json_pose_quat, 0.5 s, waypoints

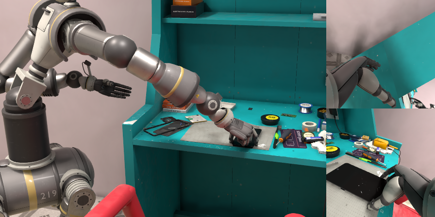R 615 -619 763, 31 31 -90, 69 -72 0, 47, tips 13 -2 105, 14 77 105, 5 37 53, -8 34 49, -18 33 44. L 411 -43 828, 37 -93 4, -85 -32 43, 81, tips 13 10 103, 18 -89 104, 3 -89 105, -11 -90 102, -24 -88 86. Camera -230 -1834 1407, 39 86 -34, 90 -43 -3
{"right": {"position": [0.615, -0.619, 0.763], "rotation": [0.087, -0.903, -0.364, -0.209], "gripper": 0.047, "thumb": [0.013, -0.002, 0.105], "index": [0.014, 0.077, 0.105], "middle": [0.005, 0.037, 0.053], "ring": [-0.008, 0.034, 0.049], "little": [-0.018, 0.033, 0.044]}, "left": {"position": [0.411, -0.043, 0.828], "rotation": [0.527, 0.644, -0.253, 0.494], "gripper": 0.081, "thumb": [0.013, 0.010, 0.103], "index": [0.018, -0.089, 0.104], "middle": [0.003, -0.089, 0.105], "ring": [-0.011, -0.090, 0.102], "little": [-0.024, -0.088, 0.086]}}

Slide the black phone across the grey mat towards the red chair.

{"right": {"position": [0.579, -0.618, 0.764], "rotation": [0.070, -0.933, -0.280, -0.215], "gripper": 0.032, "thumb": [0.013, 0.015, 0.106], "index": [0.013, 0.061, 0.106], "middle": [0.005, 0.038, 0.053], "ring": [-0.008, 0.034, 0.048], "little": [-0.018, 0.035, 0.043]}, "left": {"rotation": [0.526, 0.646, -0.252, 0.493]}}
